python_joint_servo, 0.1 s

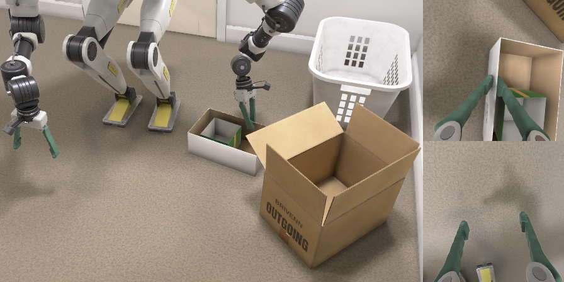R joints 44 7 -19 97 -26 -93 46, 499 -208 192, 0 -12 -99, 0 -99 12, 124. L joints 40 51 -114 83 56 -46 -36, 100 492 89, 29 26 -92, 92 -35 19, 1. Torso joints 13. Camera 1455 588 1176, -74 -14 -66, -19 98 0
right.servo_j([0.761, 0.120, -0.337, 1.685, -0.452, -1.624, 0.798])
right.gripper.move(0.124)
left.servo_j([0.704, 0.882, -1.997, 1.447, 0.985, -0.802, -0.637])
left.gripper.move(0.001)
torso.move(0.013)

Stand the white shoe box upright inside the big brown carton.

left.servo_j([0.701, 0.915, -2.010, 1.518, 1.047, -0.808, -0.698])
left.gripper.move(0.000)
